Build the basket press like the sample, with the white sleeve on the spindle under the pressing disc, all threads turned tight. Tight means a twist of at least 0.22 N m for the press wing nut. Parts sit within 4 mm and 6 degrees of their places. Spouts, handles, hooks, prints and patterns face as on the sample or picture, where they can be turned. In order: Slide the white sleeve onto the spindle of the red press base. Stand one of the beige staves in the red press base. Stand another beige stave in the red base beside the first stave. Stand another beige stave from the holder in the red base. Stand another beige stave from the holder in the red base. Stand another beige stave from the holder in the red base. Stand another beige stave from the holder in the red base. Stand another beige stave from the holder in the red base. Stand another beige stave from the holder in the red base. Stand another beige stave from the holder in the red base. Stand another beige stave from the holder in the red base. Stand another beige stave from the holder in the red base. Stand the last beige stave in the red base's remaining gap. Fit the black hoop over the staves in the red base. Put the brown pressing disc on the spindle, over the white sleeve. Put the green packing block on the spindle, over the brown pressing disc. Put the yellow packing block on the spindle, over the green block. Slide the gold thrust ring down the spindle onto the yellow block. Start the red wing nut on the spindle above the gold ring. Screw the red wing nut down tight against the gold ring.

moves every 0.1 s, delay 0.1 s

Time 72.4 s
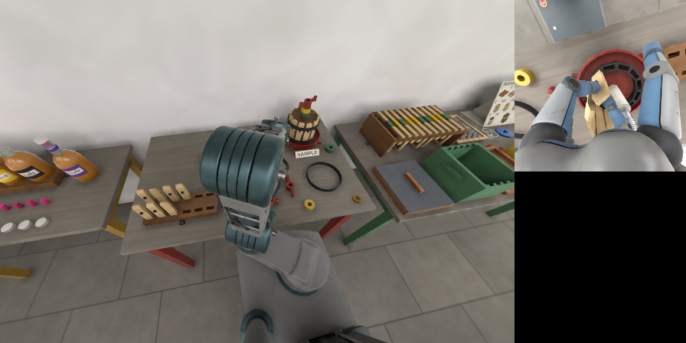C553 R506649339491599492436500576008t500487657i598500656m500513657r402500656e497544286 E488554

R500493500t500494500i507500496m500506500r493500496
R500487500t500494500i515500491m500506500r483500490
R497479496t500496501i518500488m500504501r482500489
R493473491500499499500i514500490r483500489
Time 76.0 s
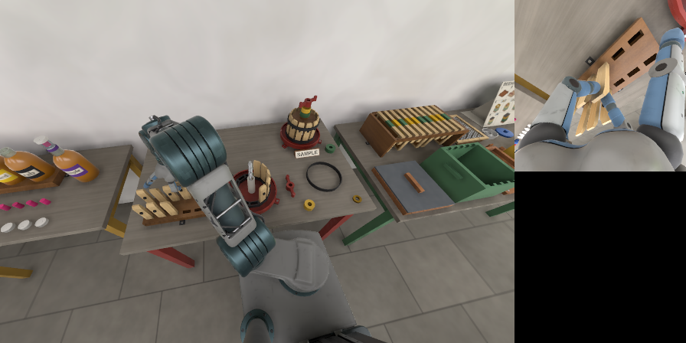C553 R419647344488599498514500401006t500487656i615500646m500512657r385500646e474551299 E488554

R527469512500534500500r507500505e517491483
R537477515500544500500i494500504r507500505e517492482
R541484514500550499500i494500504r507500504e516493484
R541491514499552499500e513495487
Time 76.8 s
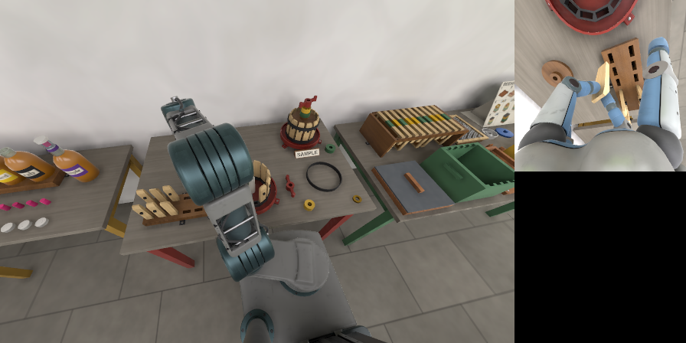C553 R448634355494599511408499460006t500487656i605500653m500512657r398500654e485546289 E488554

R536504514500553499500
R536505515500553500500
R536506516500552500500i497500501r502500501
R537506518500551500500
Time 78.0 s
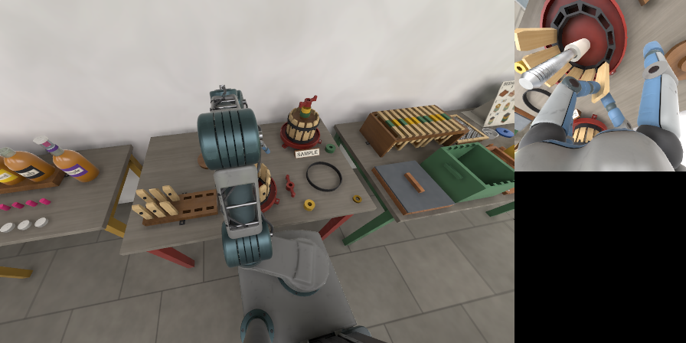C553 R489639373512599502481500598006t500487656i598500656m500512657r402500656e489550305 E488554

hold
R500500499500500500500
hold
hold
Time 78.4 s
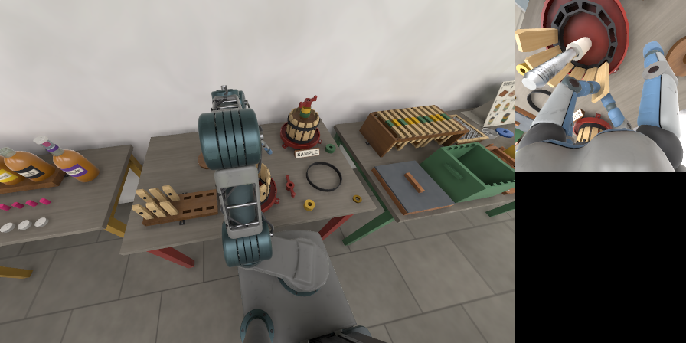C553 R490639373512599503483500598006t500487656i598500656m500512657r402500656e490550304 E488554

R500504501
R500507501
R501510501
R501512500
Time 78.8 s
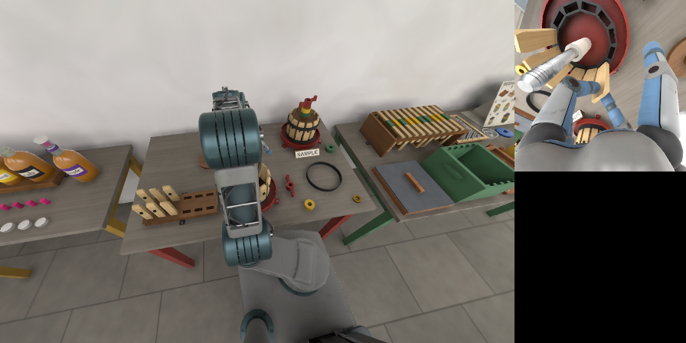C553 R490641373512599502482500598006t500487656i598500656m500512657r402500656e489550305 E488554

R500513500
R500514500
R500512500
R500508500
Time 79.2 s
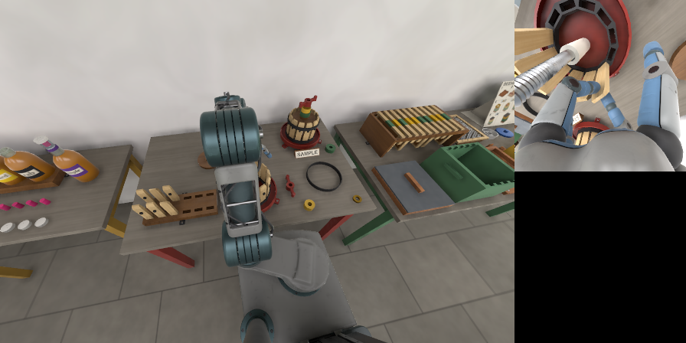C553 R490646373512599502482500598006t500487656i598500656m500512657r402500656e489551307 E488554

R500504500
hold
hold
Rt500510495i501500499m500483490
R500499500t500503498i501500500m500494497
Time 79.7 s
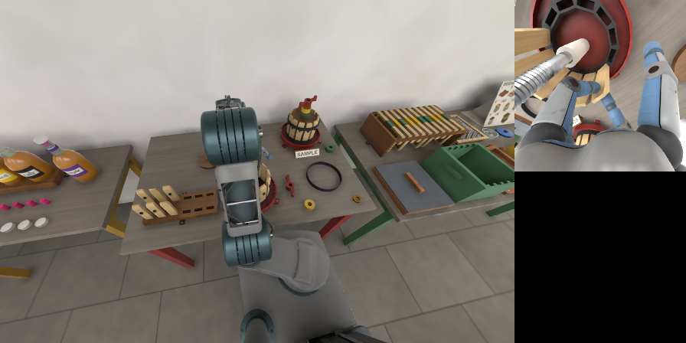C553 R490649373512599502482500598006t500487657i599500656m500512657r402500656e489551308 E488554

Rt500499500i500500501m500501500
R500498500t500497500i499500500m500503500
R500493500t500495500i499500500m500505500
R500488500t500493500i506500497m500507500r487500493
R498484499t500495500i514500491r481500488
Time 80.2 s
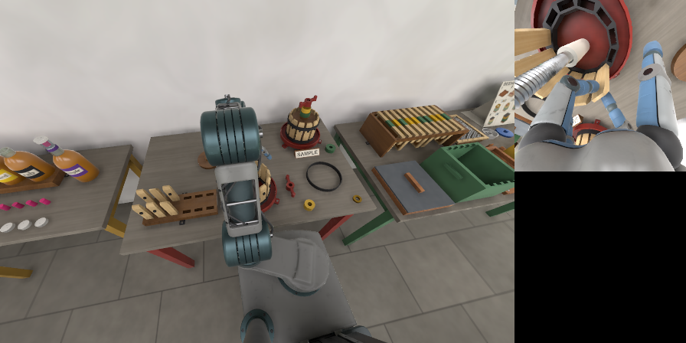C553 R490647373512599503482500598013t500484657i599500656m500516657r402500656e489551307 E488554

R493482497t500498501i521500485r481500487
R480484490m500501500r485500489
R467487482r491500492
R455490475i506500495r494500495
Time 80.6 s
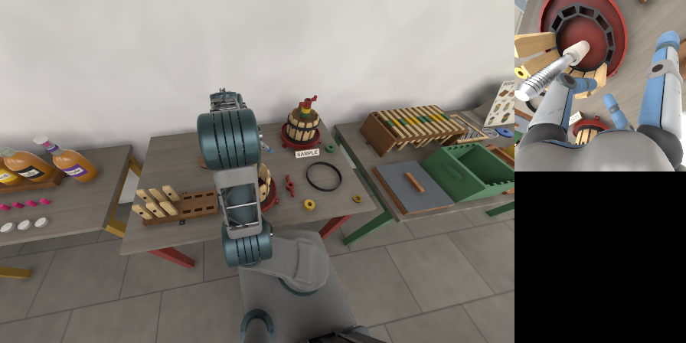C553 R486640371512599503483500598023t500479658i617500645m500521658r382500643e488549303 E488554

R448492470500500501500i505500496
R446495468499500503500
R446496467498500505500r499500499
R446497467498500506500e490501480
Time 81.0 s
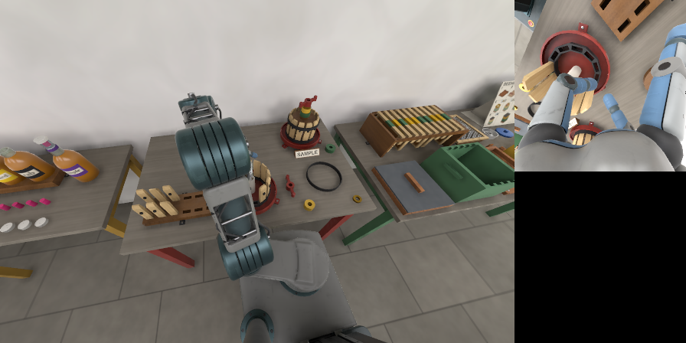C553 R463637358510599502483500598023t500479658i623500639m500521658r377500639e482549293 E488554

R446499466499500507500
R447501465499500508500
R447502467498500509500
R447504467498500509500
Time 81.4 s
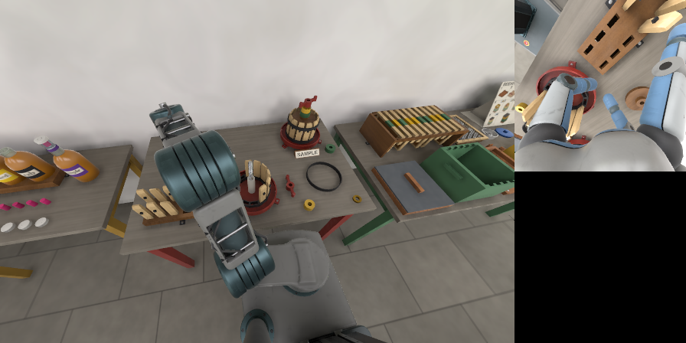C553 R440637343500600501483499599023t500479658i624500639m500521658r376500638e478549286 E488554

R447506467498499508500
R450509470499499507500
R455513474499500506500
R465519480
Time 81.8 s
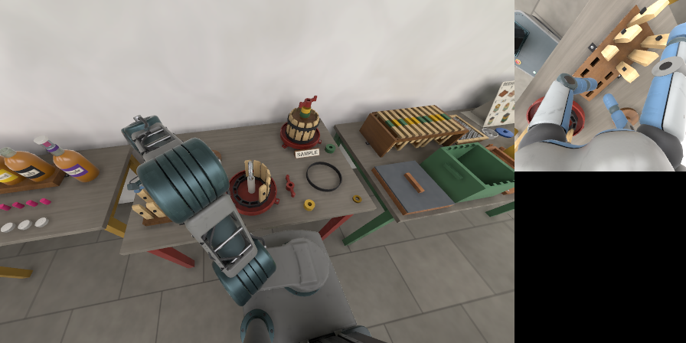C553 R420639331491600499482500598023t500479658i624500639m500521658r376500638e474551284 E488554

R475523487
R487526494
R497526499t500506500m500495500e491509502
R501520500
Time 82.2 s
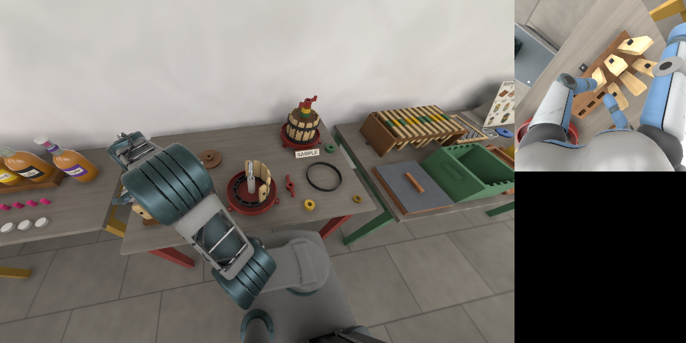C553 R409648325489599498483500599023t500479658i624500639m500521658r376500638e468554285 E488554

R500513500t500506500m500495500
Rt500506500m500495500
R500502501t500506500m500495500
R501500500t500502499m500499499
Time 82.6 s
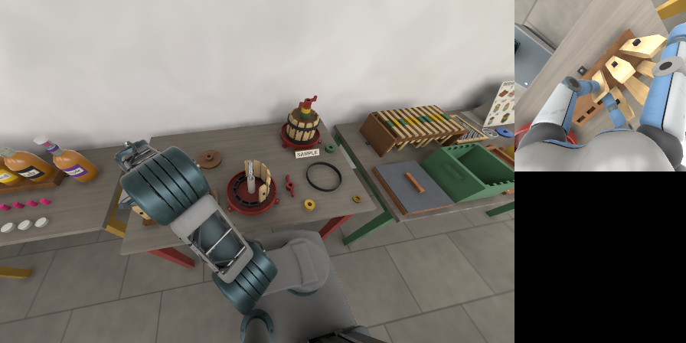C553 R409655325489599498483500598011t500486658i624500639m500516658r376500638e466556285 E488554

Rt500505496i499500501m500490494r501500501
Rt500510493i496500503m500482489r504500504
Rt500514491i493500506m500477486r507500506e501496505
Ri493500506r507500506e502493509
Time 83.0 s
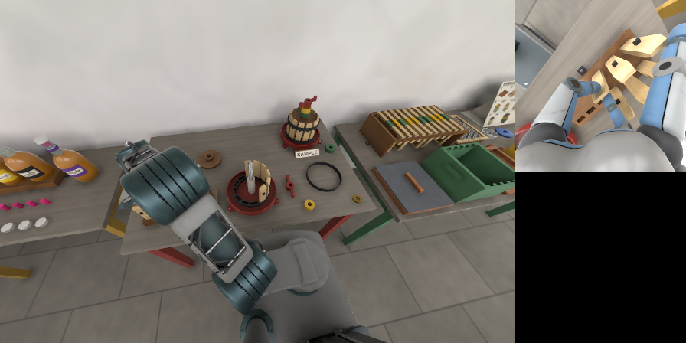C553 R409655325488599498483500598007t500488657i622500640m500514657r377500639e466556286 E488554

Ri493500505r507500506e503493511
Rt500513493i493500505r507500505e504494511
Ri493500505r507500505e504494512
Re504495513
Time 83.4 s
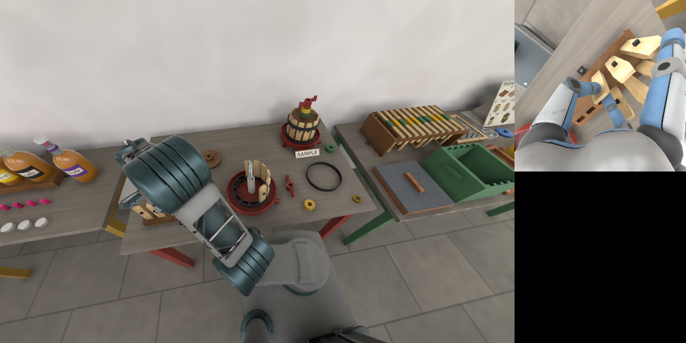C553 R409654325488599498483499598006t500489656i616500645m500514657r387500647e467552291 E488554

Ri493500505r507500504e504496513
Re504498513
Rr506500504e505498514
Ri493500505r506500503e505499514
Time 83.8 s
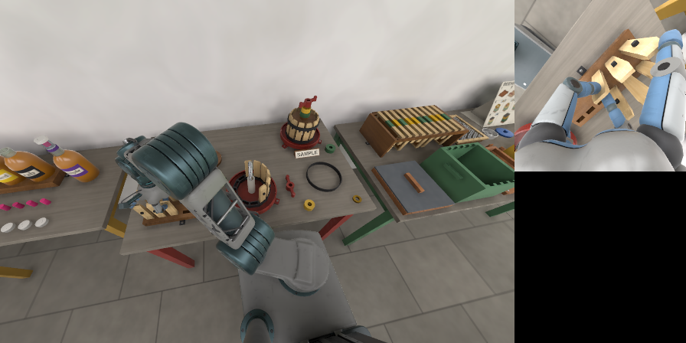C553 R409654325487599498483499598006t500489656i615500645m500514657r393500651e469551295 E488554

Re504500514
R500501500e504501514
Ri493500505r503500501e504501515
Rr504500502e504502515
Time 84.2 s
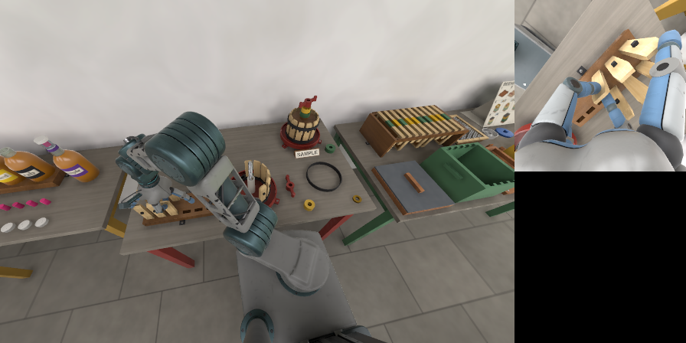C553 R409654325487599498483499598006t500489656i615500646m500514657r399500654e472551300 E488554

Re504503514
Re504504513
Re504504513
Re504505513
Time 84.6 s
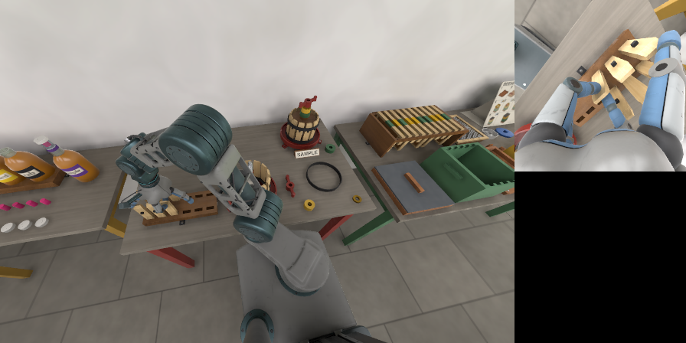C553 R409654325487599498483499598006t500489656i614500646m500514657r403500656e475551306 E488554

Re504506512
Re504507511
Re504508510
R500501500e503508508
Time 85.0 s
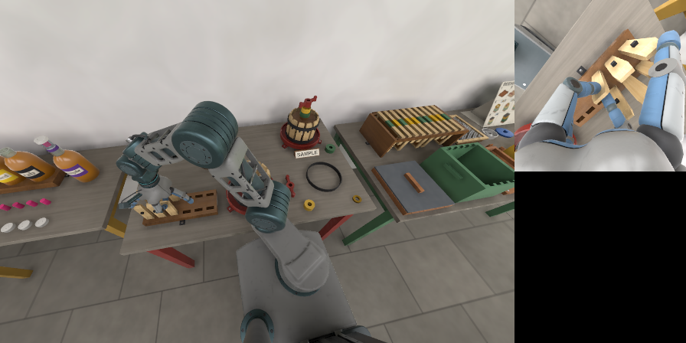C553 R409654325487599498483499598006t500489656i614500646m500514657r403500656e478553311 E488554

R500494500e504504504
R500486500500499499500
R501476500500497499500i493500505m500478487
R505470501500492499500i494500503
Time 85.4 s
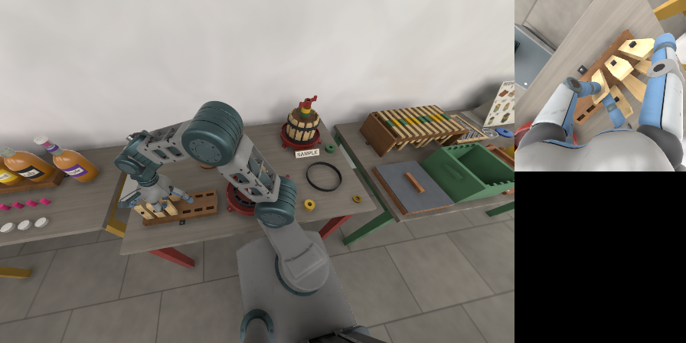C553 R409650325487599498482500598006t500489656i609500650m500514657r403500656e481554313 E488554

R518470503500481500500
R533474506500470500500i499500500
R546481506500459499500i496500502
R551488506500451499500i494500503
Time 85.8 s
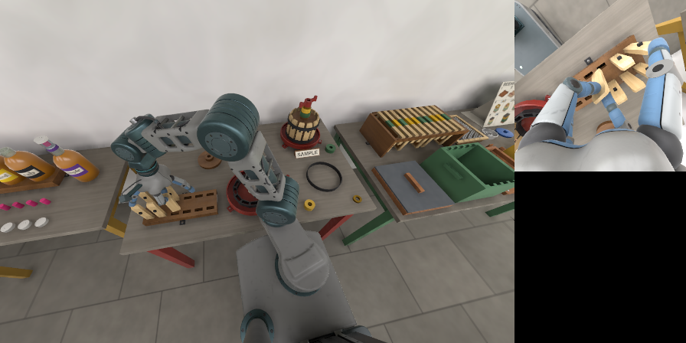C553 R416640326488599495457499590006t500489656i604500653m500514657r403500656e490550314 E488554

R551494505499446499500
R549497505499446499500
R546500504500446499500
R545501504500446499500
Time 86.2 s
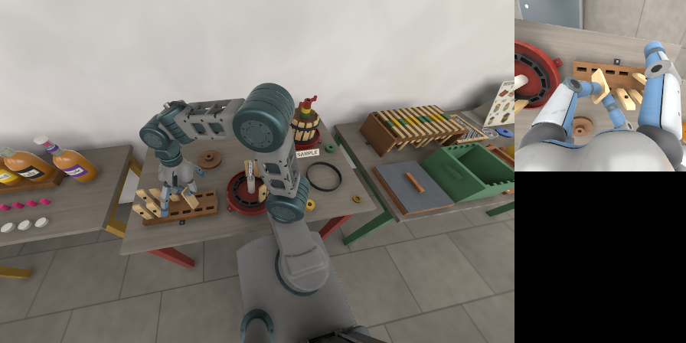C553 R437636328495599489407499537006t500489656i599500655m500514657r403500656e506547316 E488554

R545501504500446499500
R544502504500446499500
R544503503500446499500
R545503503500446499500
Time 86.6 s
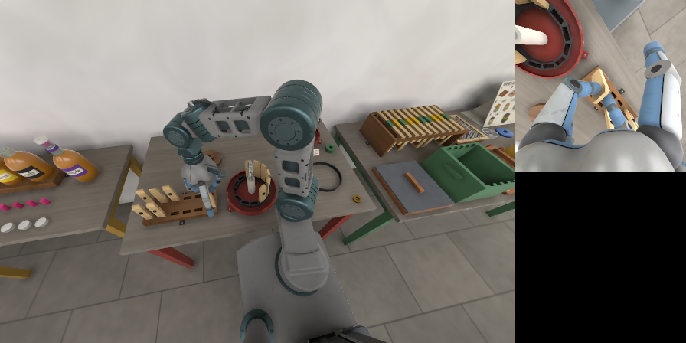C553 R459637330505599490413500451006t500489656i599500655m500514657r403500656e521546315 E488554

R547504504500447499500
R549504505500448499500
R548504506500452499500
R546503506500458499500
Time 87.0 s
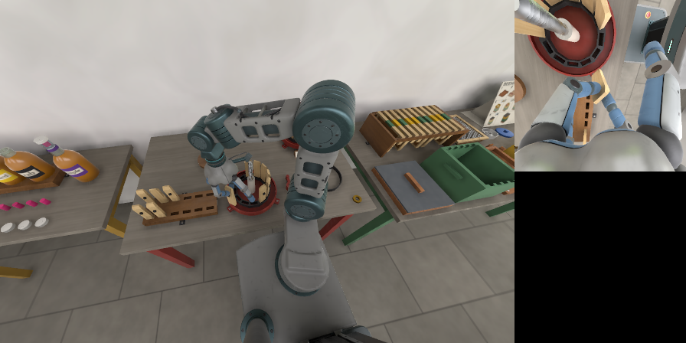C553 R479638332511599496471500404006t500489656i599500655m500514657r403500656e536544312 E488554

R539502505500468500500
R531502504500478500500
R521501504501486499500
R512500503501492499500
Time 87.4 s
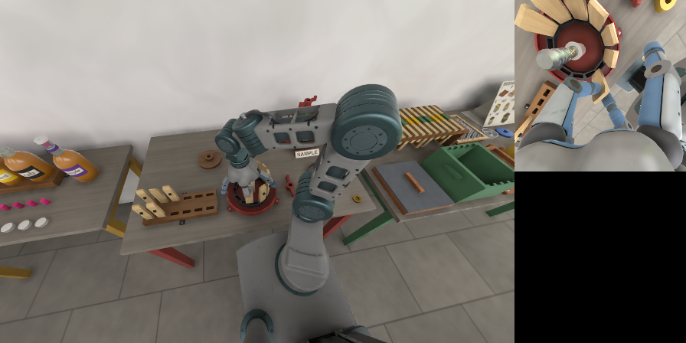C553 R495640334512599501513500401006t500489656i599500655m500514657r403500656e548545308 E488554

R505500501
hold
hold
hold
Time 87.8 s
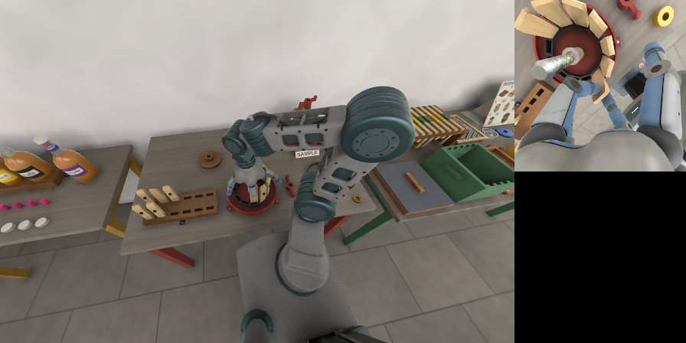C553 R497640335512599503518500402006t500489656i599500655m500514657r403500656e549545308 E488554

hold
hold
R500503500499500500500
R500506500498500500500
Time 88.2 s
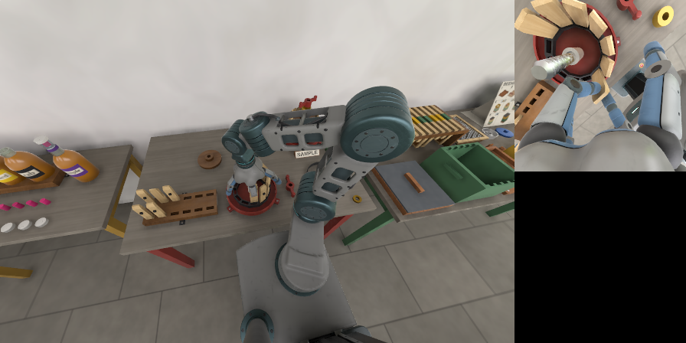C553 R497640335512599503517500402006t500489656i599500655m500514657r403500656e549545308 E488554

R500508500
R500510500
R500511500
R500512500
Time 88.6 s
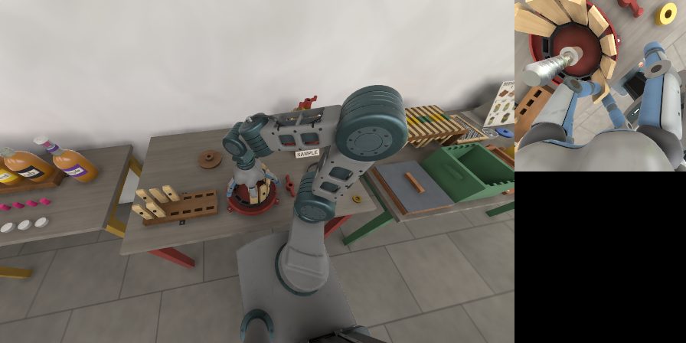C553 R497643335512599501517499402006t500489656i599500655m500514657r403500656e547544308 E488554

R500512500
R500510500
R500507500t500512493i499500501m500477486
R500504500
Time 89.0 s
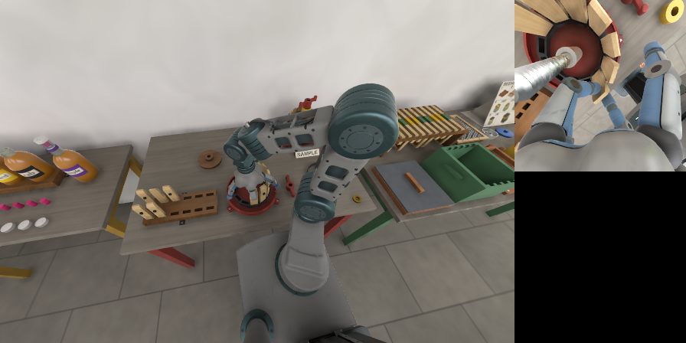C553 R497648335512599501517499402006t500489656i599500655m500514657r403500656e544544310 E488554

R500502500
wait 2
Rt500509495i501500499m500483490
R500499500t500503498i501500500m500494497
Rt500499500i501500500m500501500
R500498500t500497500i499500500m500503500
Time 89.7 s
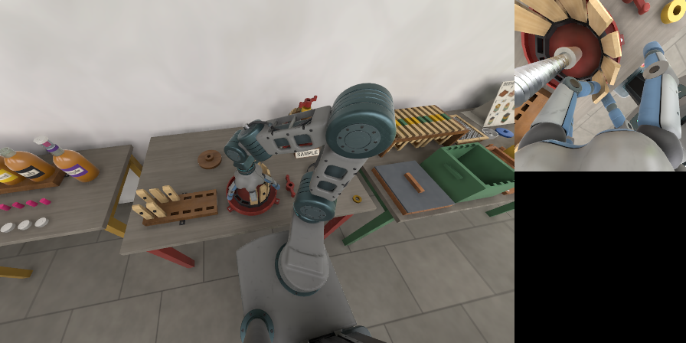C553 R497649335512599501517499402008t500487657i599500656m500514657r403500656e544544310 E488554

R500493500t500495500i499500500m500505500
R500488500t500493500i511500494m500506500r487500493
R497482500i515500491m500504500r485500492
R492479501i515500491r485500491
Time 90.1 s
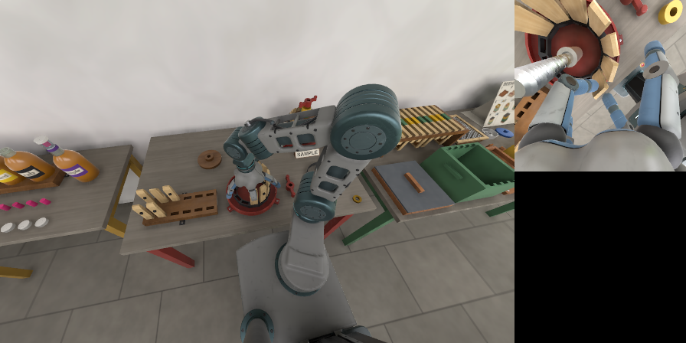C553 R497645335512599501517499402019t500481657i603500654m500519657r398500654e546544309 E488554

R478481502i516500488r486500490
R463486503r489500492
R449490503i509500492m500501501r490500492
R441492504r493500494
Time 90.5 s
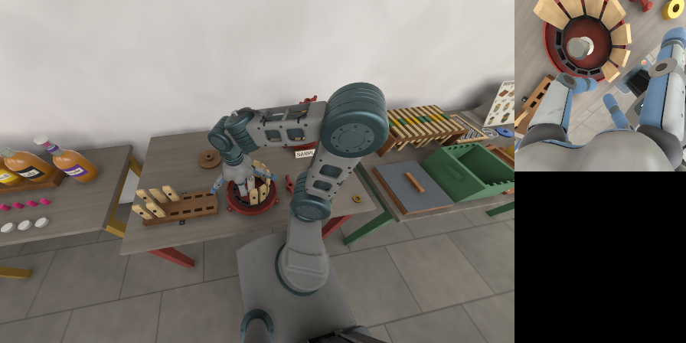C553 R485638335512599501517499402022t500479657i620500642m500520657r381500643e541544310 E488554

R438495504i503500497
R438497505500500500500
R438499505e446512511
R438500505
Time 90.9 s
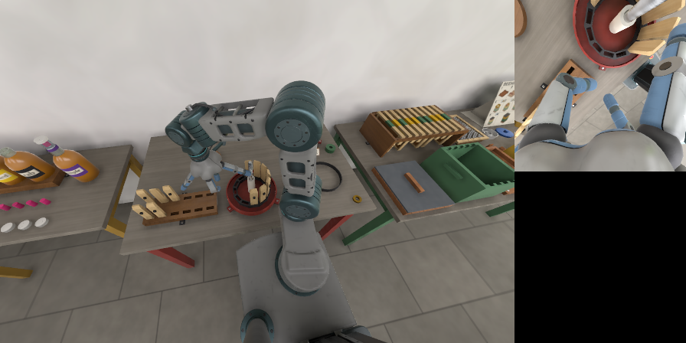C553 R459635337513599500517498402023t500479657i624500638m500522658r376500638e518546315 E488554

R439501505
R438502505500500502500
R438505505500500506500
R441508506500500511500
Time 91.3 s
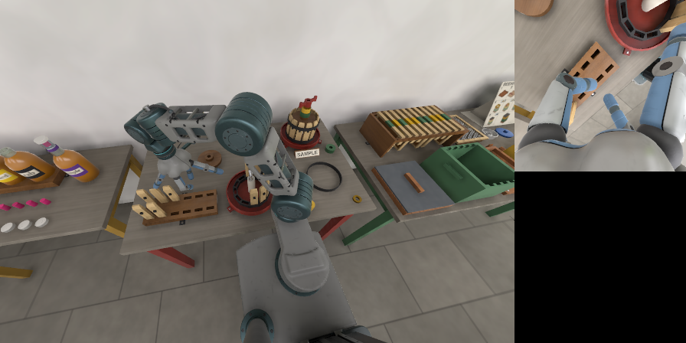C553 R430637340511599500517498402023t500479657i624500638m500522658r376500638e490555319 E488554

R446511506499500514500
R452515505499500515500
R463520504499500512500
R476524503499500509500
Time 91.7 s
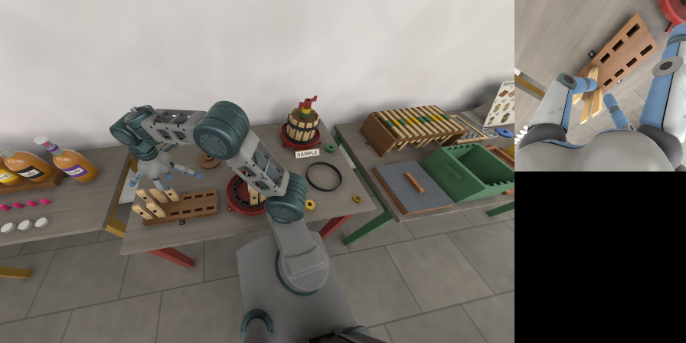C553 R409643341493600498518499402023t500479657i624500638m500522658r376500638e480561323 E488554

R488527502500500506500
R497526501t500504501m500494500
R501519500
R501512500t500504500m500494499
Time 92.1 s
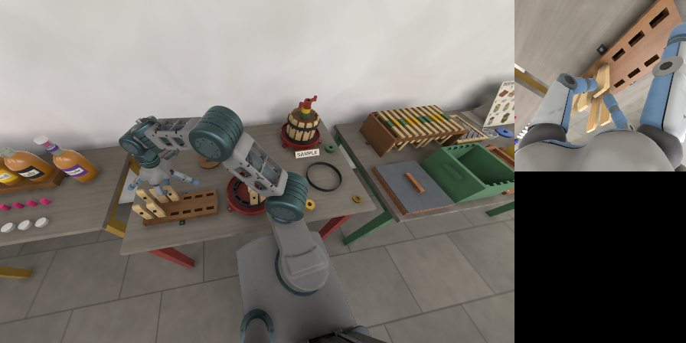C553 R405653342489599498518500402017t500482658i624500638m500518658r376500638e478564324 E488554

R501506500t500506500m500494500
Rt500506500m500494500
Rt500505500m500495500
Rt500503498m500494497
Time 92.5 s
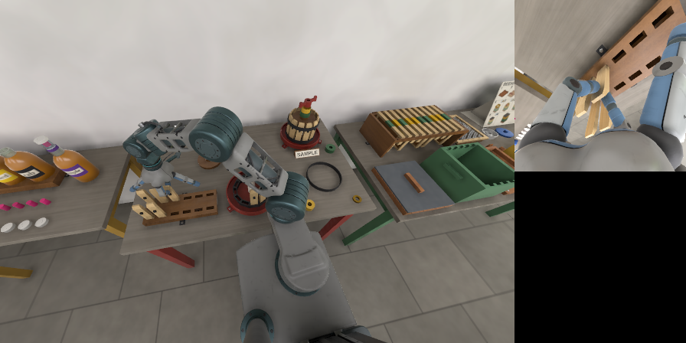C553 R406655342488599498518500402009t500486659i624500638m500514659r376500638e478564324 E488554

Rt500508494i497500503m500486491r503500503
Rt500513491i494500506m500478485r506500506
R500498500t500515491i493500506m500478485r507500506
R500492500i492500506m500479487r508500506
R500485500i493500506r507500506
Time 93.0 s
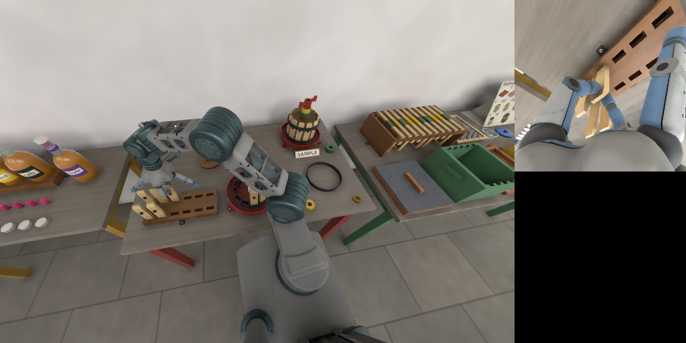C553 R406654342488599498518500402006t500487657i618500643m500512657r382500643e478564324 E488554

R501477500500502500500i493500505r507500505
R505470502500506500500i493500505r507500505
R517467506500517500500
R531469511500529500500i494500504r506500504
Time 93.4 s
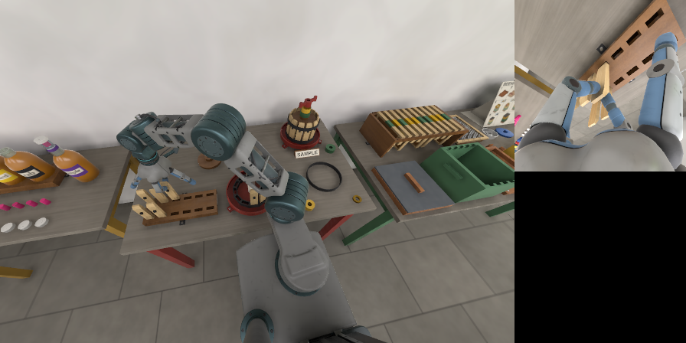C553 R407644342488599499511501401006t500487657i610500649m500512657r390500649e484559323 E488554

R543477515499541500500
R549485518499548500500
R550493518500551499500
R548498516500552499500
